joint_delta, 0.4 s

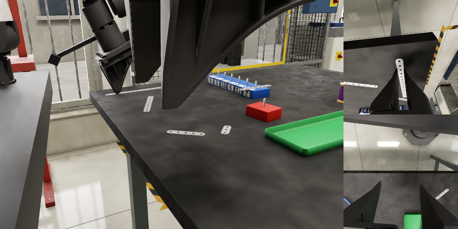R joints 13 -1 110 71 89 12, 279 -238 136, 0 2 -100, 0 100 2, 75. L joints 16 -2 142 19 98 20, 318 235 14, 39 4 -92, -9 100 1, 12. Camera 216 -453 186, 32 89 -34, 94 -34 -2

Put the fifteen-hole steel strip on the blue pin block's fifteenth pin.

L538450538544502541498
